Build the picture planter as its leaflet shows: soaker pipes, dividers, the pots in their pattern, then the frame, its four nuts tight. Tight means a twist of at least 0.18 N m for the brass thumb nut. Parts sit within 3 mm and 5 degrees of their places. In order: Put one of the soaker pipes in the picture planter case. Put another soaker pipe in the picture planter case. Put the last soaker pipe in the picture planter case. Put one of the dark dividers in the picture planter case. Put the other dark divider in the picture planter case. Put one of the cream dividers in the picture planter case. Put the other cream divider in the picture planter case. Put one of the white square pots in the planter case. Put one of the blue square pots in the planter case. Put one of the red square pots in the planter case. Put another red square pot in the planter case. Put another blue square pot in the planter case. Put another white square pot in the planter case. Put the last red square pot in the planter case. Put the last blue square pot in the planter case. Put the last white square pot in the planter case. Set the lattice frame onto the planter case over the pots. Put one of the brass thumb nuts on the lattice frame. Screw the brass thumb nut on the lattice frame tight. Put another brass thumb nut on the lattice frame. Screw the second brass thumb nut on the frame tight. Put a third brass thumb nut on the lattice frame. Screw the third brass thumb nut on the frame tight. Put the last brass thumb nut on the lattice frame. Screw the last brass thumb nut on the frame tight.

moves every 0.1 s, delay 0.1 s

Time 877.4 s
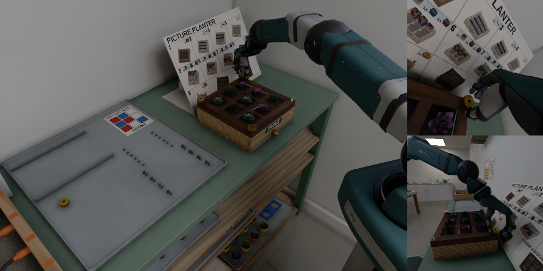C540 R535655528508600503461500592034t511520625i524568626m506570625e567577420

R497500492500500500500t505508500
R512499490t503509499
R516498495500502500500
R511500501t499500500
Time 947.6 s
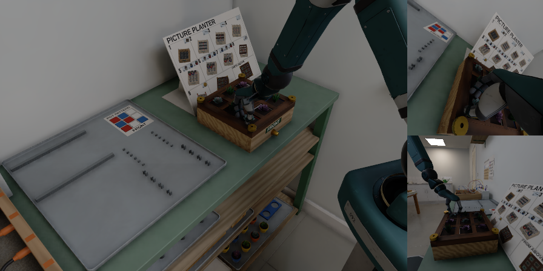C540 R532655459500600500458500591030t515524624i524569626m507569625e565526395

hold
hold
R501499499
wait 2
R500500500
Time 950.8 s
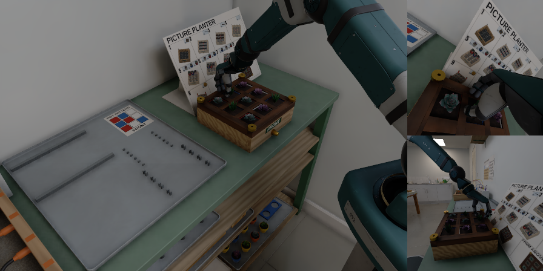C540 R518655497500600500459500591030t515524624i524569626m507569625e560548409

R504499497
R504499498500501500500
hold
hold
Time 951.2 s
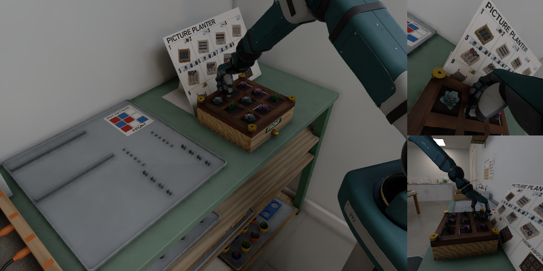C540 R519655496500600500460500592030t515524624i524569626m507569625e561547409

hold
R501501499
R501501498
R501500498
R501500499
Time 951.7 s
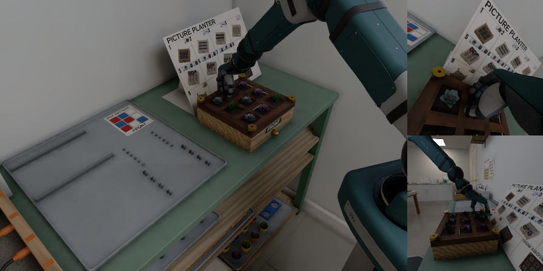C540 R519655496500600500460500592030t515524624i524569626m507569625e561547408

R501500499
hold
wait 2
R501500499
R503500499
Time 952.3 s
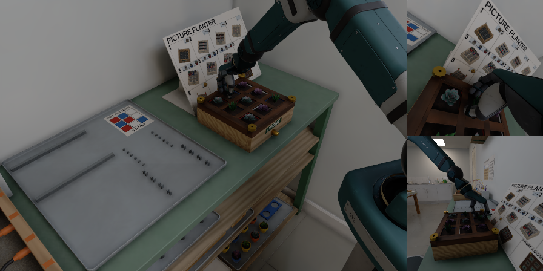C540 R520655496500600500460500592030t515524624i524569626m507569625e561546408

hold
hold
hold
R500500499
R501500499
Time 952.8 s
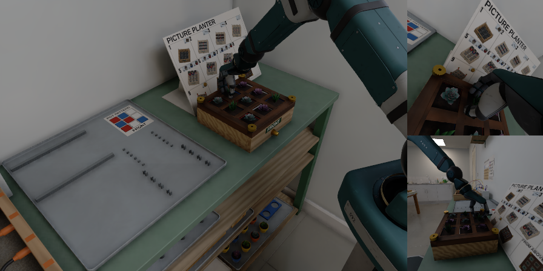C540 R520655496500600500460500592030t515524624i524569626m507569625e562546408

hold
R500499500
R497499502
R495499503
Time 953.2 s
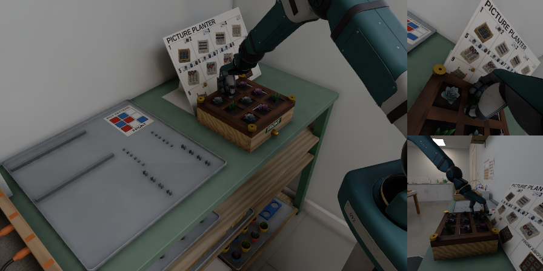C540 R521655495500600500460500592030t515524624i524569626m507569625e562546408

R496500503
hold
hold
hold
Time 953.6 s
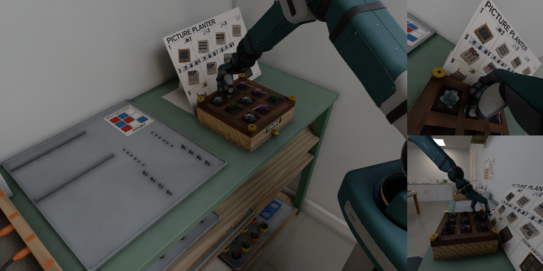C540 R519655496500600500460500592030t515524624i524569626m507569625e561547409

R500487500t500488500i500512500m500512500
R500474499t500480500i500520500m500520500
R502463495
R505461488
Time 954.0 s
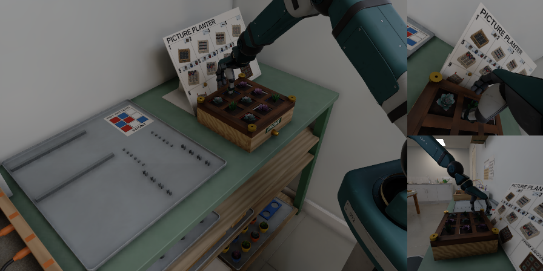C540 R519648496500600500460500592057t515511625i524583626m507583625e562543407

R512470474
R518483460
R521491452
R522494451
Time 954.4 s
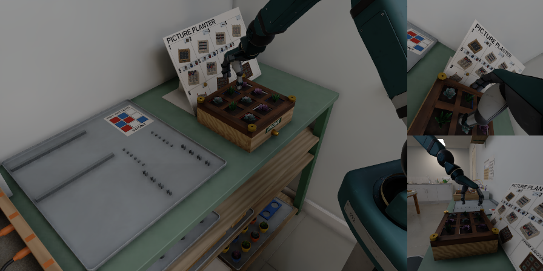C540 R525637484500600501460499592070t515504624i524589626m507589625e566530398

R523496450
R523496451
R522495451499501500500
R522495451
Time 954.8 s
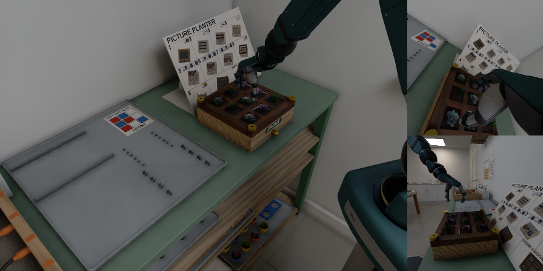C540 R535635461500600501461499592070t515504624i524589626m507589625e572515383

R522495450
R522496451
R519496457
R515497467
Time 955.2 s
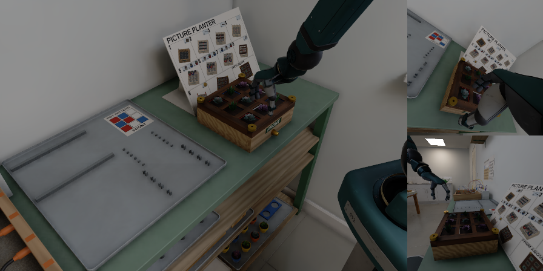C540 R543633443500600501461499592070t515504624i524589626m507589625e577509373

R509499481
hold
hold
hold
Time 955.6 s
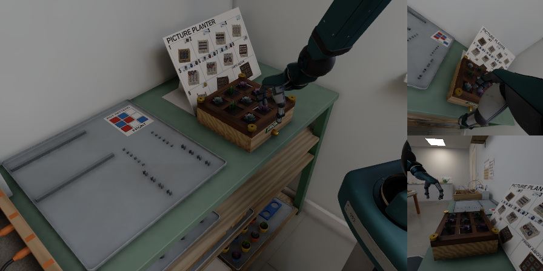C540 R547632436500600500461500592070t515504624i524589626m507589625e579506367

R492502513t500507500i500495500m500494500
R484505526t500512500i500489500m500488500
R478508538500499500500i500489500
R475509543500499500500t500508500i500497500m500497500
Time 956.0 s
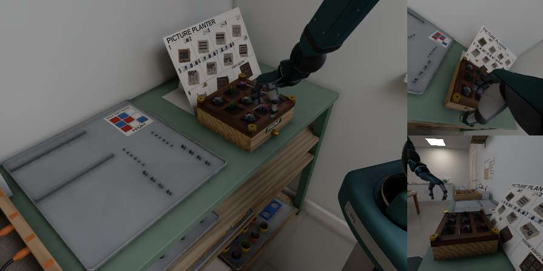C540 R542634443500600500461500592055t515512624i524582626m507581625e577508371

R474508544500499500500t500502500i500497500m500498500
R474508544500499500500t500507499i500495499m499496499
R474509545t501516497i499489498m499490498
R475511543501499500500t500504500i500498500m500498500
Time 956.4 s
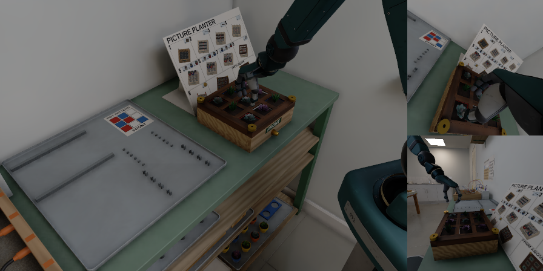C540 R532637462500600499459501591043t515519624i524576625m506577625e571516384

R481520532t500495501i500503501m500503501
R488528521
R494529510i500503500
R498526503
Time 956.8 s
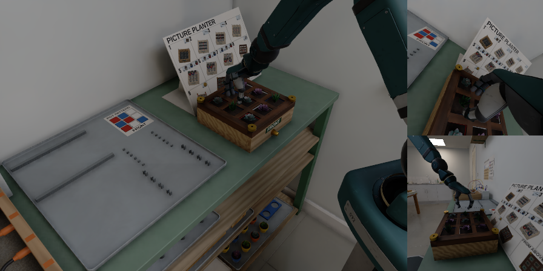C540 R525648474500600499458501591044t515518624i524577626m506577625e564529397

R500521500
R500515499
R500508500
R500503499500500500500
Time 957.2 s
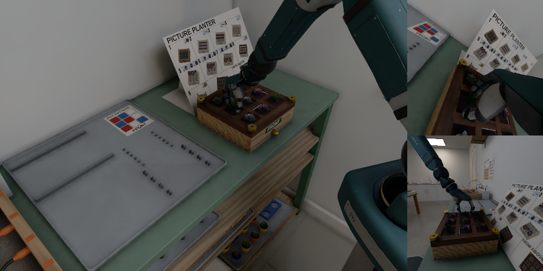C540 R524655474500600499458501591045t515517625i524577625m506578625e563533400

hold
hold
R501500499
R501500497
R502500496
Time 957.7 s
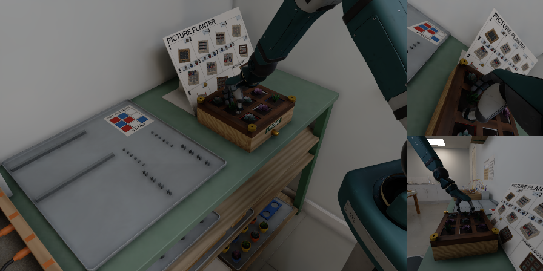C540 R525655474500600499458501591045t515517625i524577625m506578625e563533400

R502500496
R502500496
R502500496
hold
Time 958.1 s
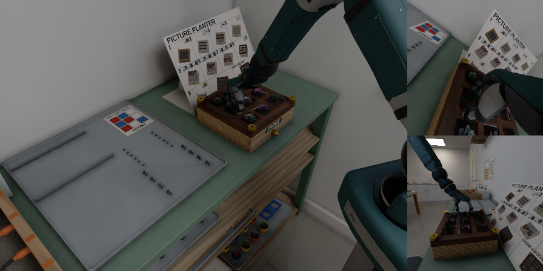C540 R526655472500600499458501591046t515517625i524577625m506578625e563532399

hold
hold
R500500499
R501500498
hold
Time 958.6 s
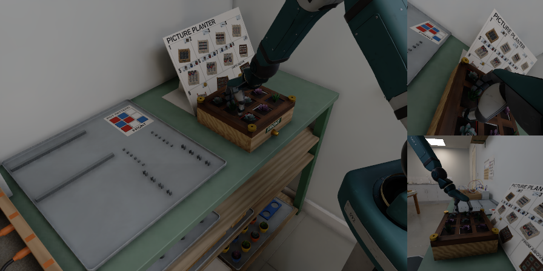C540 R526655472500600499458501591046t515517625i524577625m506578625e563532399

hold
R498500504
R495500509
hold
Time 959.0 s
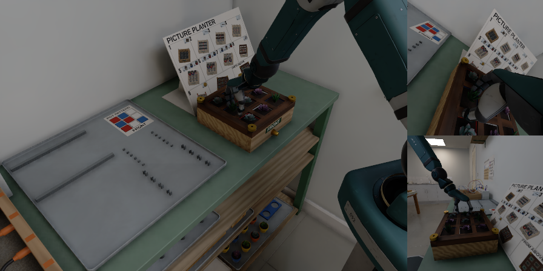C540 R525655472500600499458501591046t515517625i524577625m506578625e563532399

R499500503
R500499500
hold
R500498500t500494500i500505500m500505500
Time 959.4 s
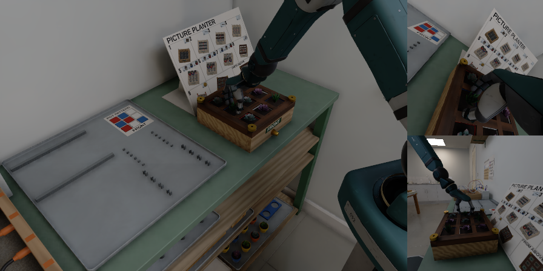C540 R525655474500600499458501591046t515517625i524577625m506578625e563533400

R500488500t500487500i500512500m500511500
R500474500m500511500
R501462497
R504458491
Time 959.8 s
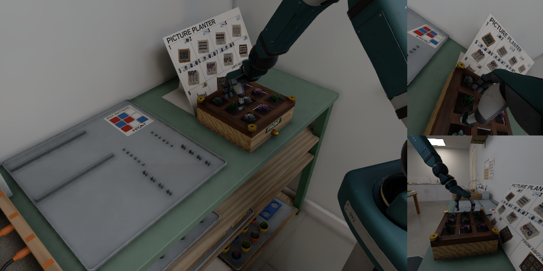C540 R525645473500600500458500591069t515505625i524588625m506589625e565527395

R512468475
R520480460
R524489452
R525492450
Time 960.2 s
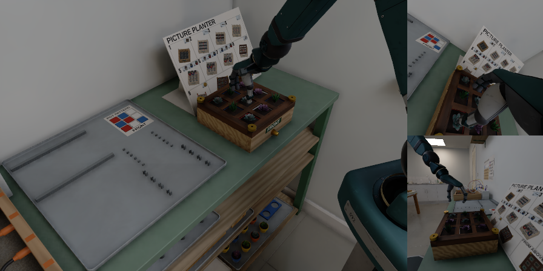C540 R531636462500600500459500591070t515504625i524589625m506589625e569518386

R525494449
R524495450
R521496456
R517496465
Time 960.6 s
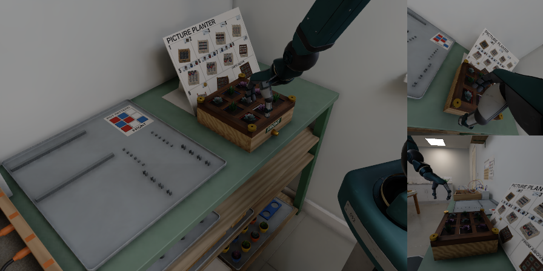C540 R541633441500600500459500591070t515504625i524589625m506589625e576509373

R510498480
R504500493
R501501499
hold
